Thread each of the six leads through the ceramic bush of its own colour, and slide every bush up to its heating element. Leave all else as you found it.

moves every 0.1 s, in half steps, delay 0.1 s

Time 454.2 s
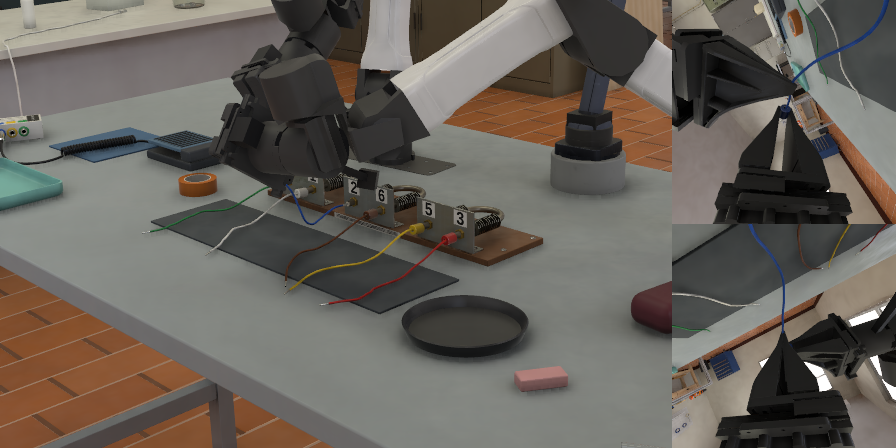C519 R475591570451555432561466429000 L468585572433510574459578452011

hold
hold
R500488500496502509500 L513476507495506515500
R501482506492504519500 L519458508492506529500
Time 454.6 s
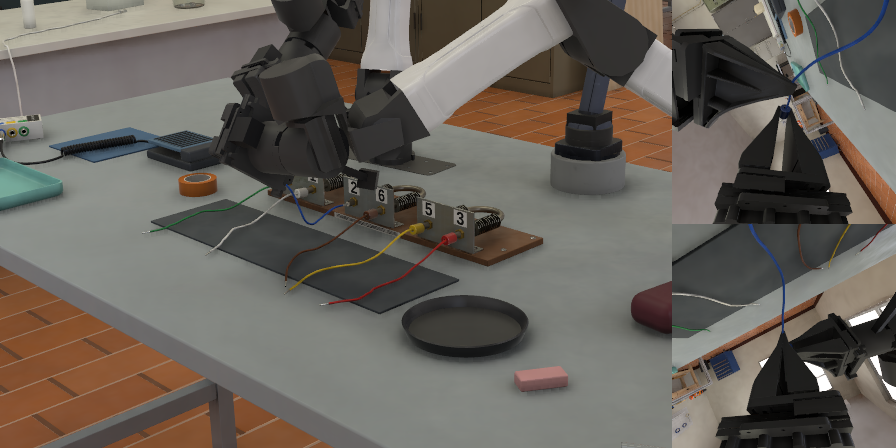C519 R475591570451555432561466429000 L468585572433510574459578452011

R502476509490506531500 L524450513487508542500
R502472511486508538500 L527438516485510554500
R496468507486510540500 L523424517484512560500
R489464502484510538500 L521418517484510560500
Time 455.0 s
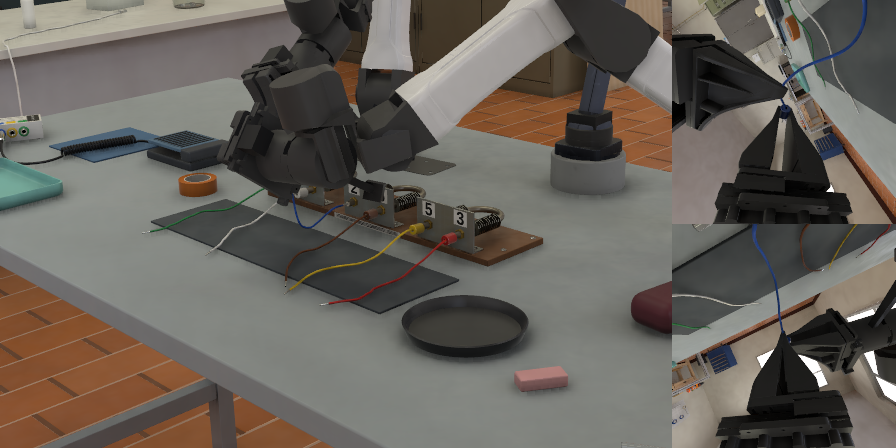C519 R478592571447550432564471429000 L470587573434507574453573451011

L517424516488510551500
hold
hold
hold
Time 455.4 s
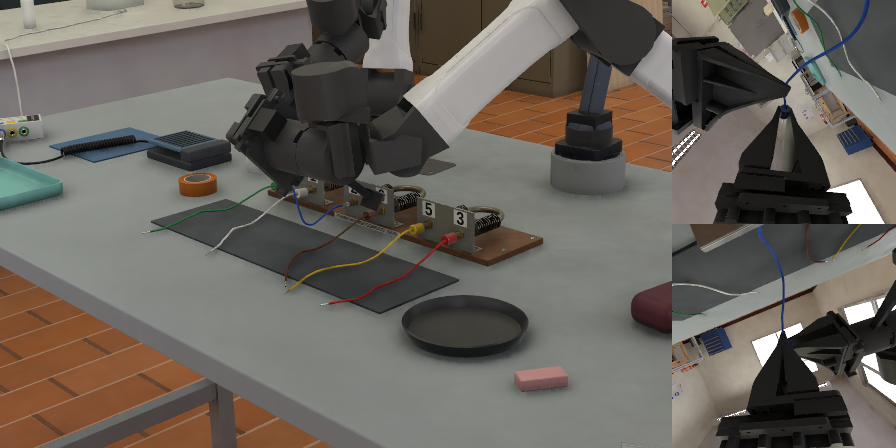C519 R477589571440541431565475428000 L471582574435499576440563450011

R495484503494504507500
R497488504 L512460513
hold
hold
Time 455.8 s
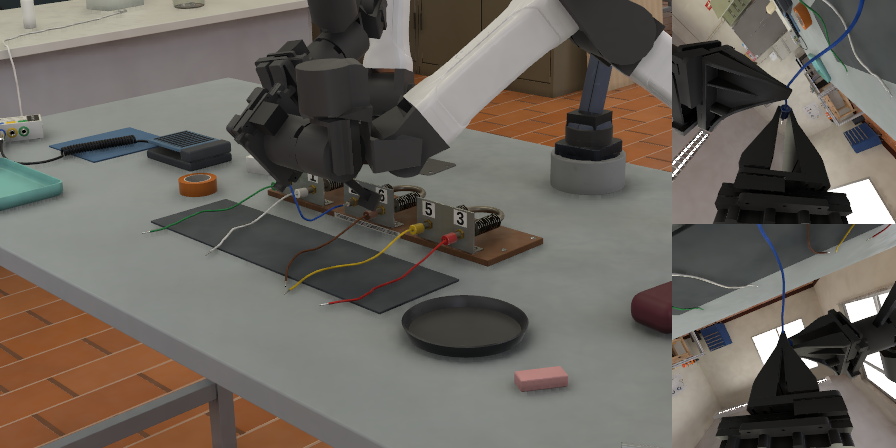C519 R476588571438539432565476428000 L471581574435497576439561450011

hold
hold
hold
hold
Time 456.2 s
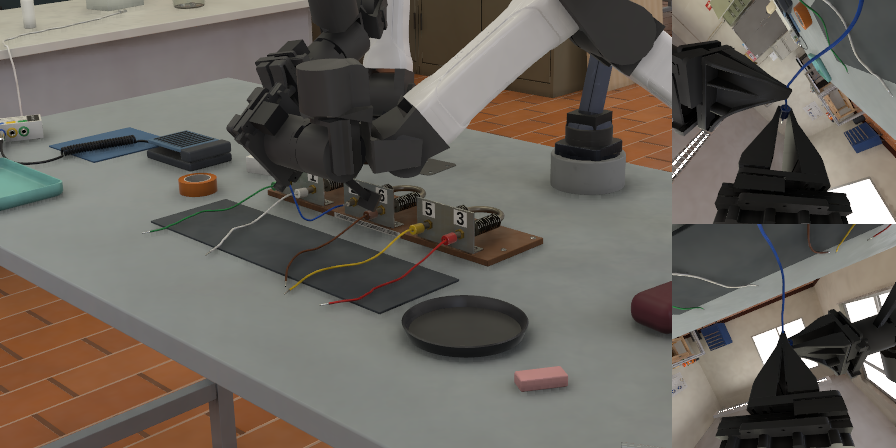C519 R476588571438539432564476427000 L471581574435497576438561450011

R499482496489502502500 L510470510498506508500
R500476488486504497500 L510476510501508504500
R501472484482506496500 L512478511502508502500
R502472482481506494500 L512476511502508502500
L510476510502508502500
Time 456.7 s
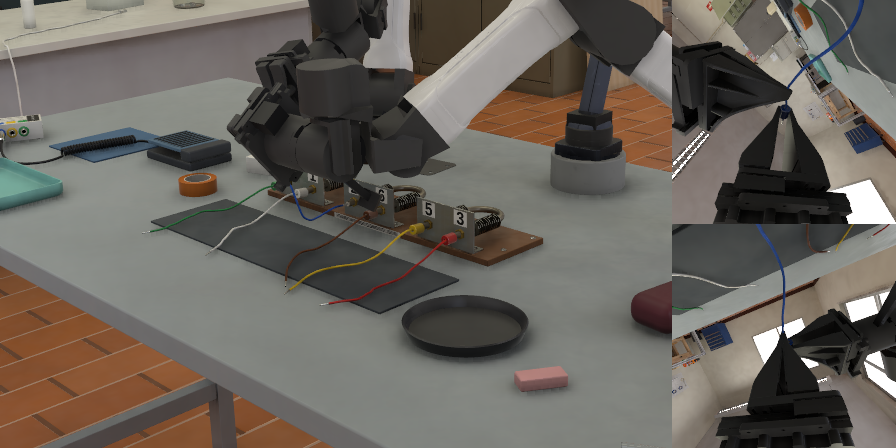C519 R477588571438539432564474427000 L472582574436497577438561450011

L510476510502508502513
hold
hold
hold
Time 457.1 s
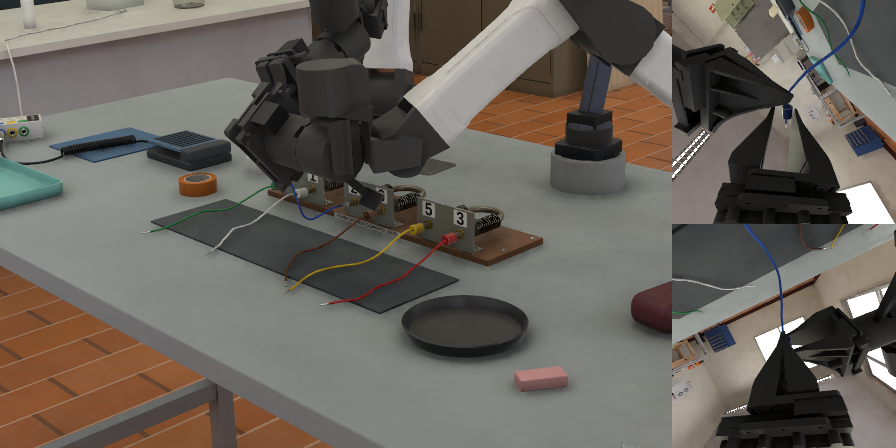C519 R477588570438538431562471427000 L472582574437497578438562452024

hold
hold
hold
hold
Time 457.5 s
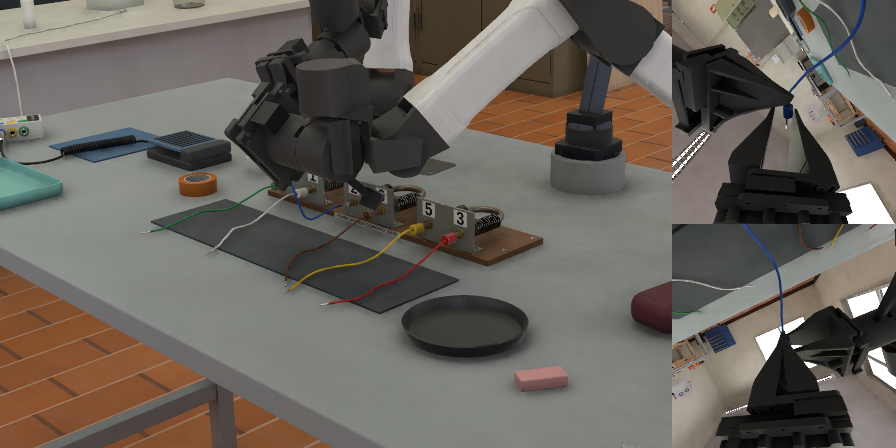C519 R477588570438538431562471427000 L472582574437497578438562452024

hold
hold
hold
hold
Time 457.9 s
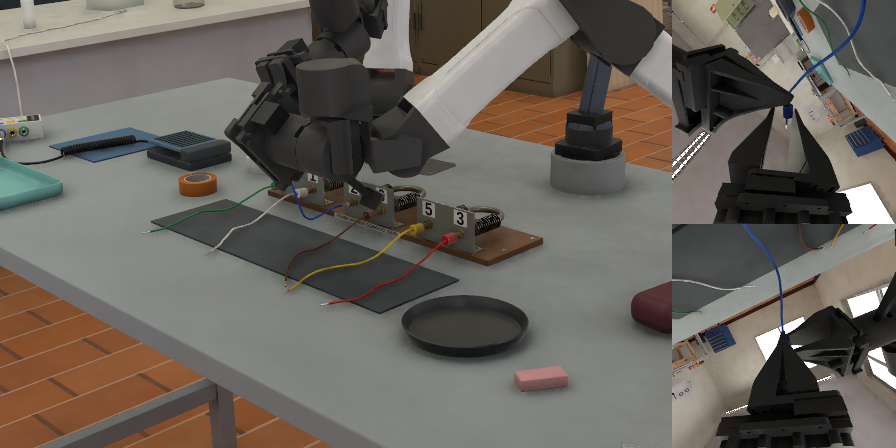C519 R477588570438538431562471427000 L472582574437497578438562452024

hold
hold
R495480493491504502500 L492472498495496513500
R495484497493504503500 L480468490491488523500
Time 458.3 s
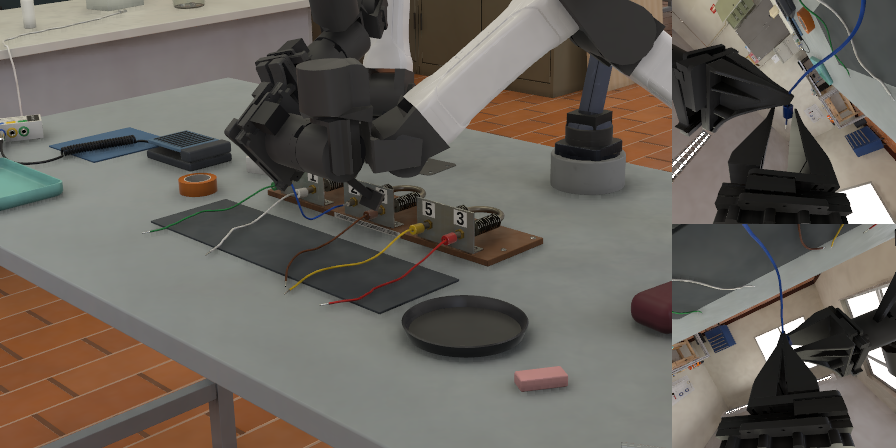C519 R477588570438538431562471427000 L472582574437497578438562452024

R495486497495506503500 L471464484488482528500
L467460481487480534500
R495486497 L471460484490482531500
hold
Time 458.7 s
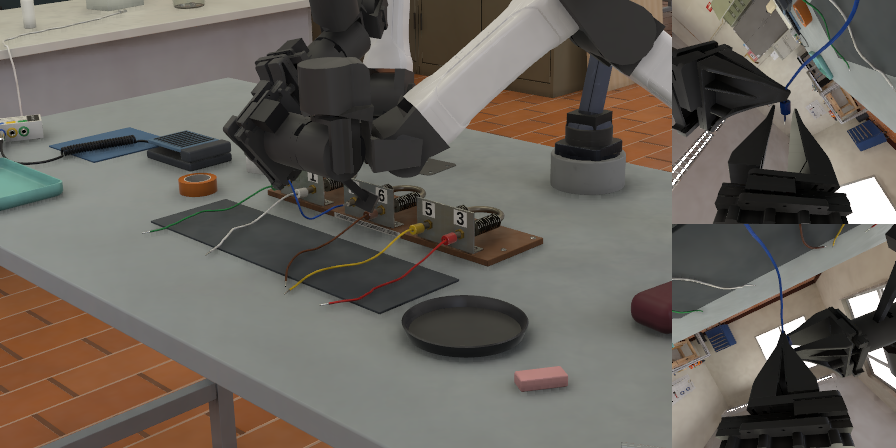C519 R476588571437538432562471427000 L470581573433496574437556446024

hold
hold
hold
L494476499496496511476
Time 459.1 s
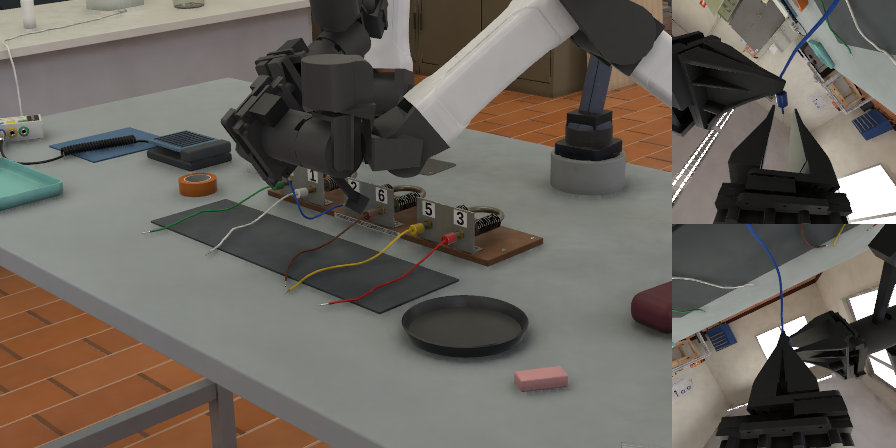C519 R476588571437538432561471427000 L468579572431494572436553444024

hold
hold
hold
hold
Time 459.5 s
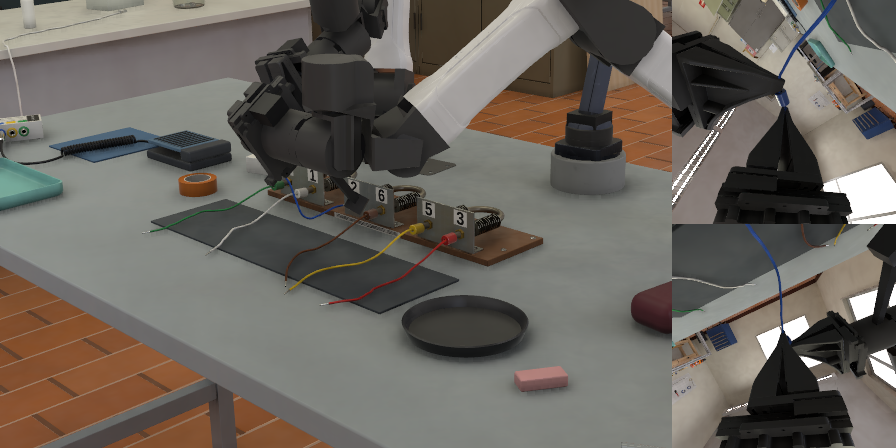C519 R476588571437538432561471426000 L468579572431494572436552443001

hold
R497490495496502501512 L494478499
R499492496498502500540 L494480499
R503494495507496497500
